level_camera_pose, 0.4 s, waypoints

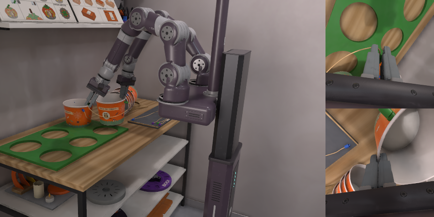R -207 443 1679, -18 98 5, -75 -10 -65, 5. L -332 411 1385, -48 88 2, -87 -48 3, 10. Base. Camera 628, 2 29 96, 100 -6 0
R448611670482598505425490435005 L417603596452588502413452503010 B500500500

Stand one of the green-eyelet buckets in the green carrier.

R441611669481598498457490410006 L419603597452588502412452504000
